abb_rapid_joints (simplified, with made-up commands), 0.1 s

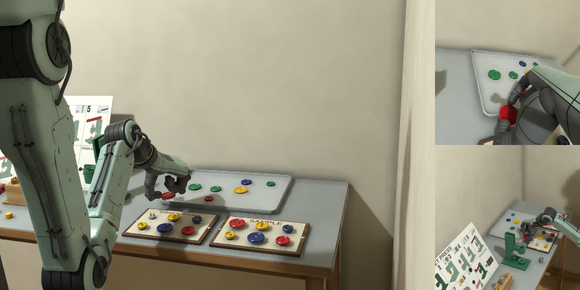R joints -30 -2 126 -19 -89 47, 508 194 39, 9 23 -97, 95 -31 2, 19, tips 23 29 129, 23 82 131, 8 54 76, -13 51 67. Torso joints 586. Base. Camera -280 -696 568, 71 63 -32, 64 -76 -7
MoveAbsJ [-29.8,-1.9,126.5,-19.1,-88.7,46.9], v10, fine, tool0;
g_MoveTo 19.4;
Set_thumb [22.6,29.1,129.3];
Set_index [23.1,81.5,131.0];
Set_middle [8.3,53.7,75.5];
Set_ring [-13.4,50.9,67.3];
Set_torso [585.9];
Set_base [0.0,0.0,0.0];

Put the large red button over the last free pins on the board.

MoveAbsJ [-29.3,-8.5,132.6,-14.4,-86.9,41.2], v300, fine, tool0;
g_MoveTo 4.3;
Set_thumb [22.6,35.5,126.7];
Set_index [24.2,74.0,128.3];
Set_middle [8.2,53.6,75.7];
Set_ring [-13.3,50.7,67.7];
Set_base [0.1,0.0,0.0];
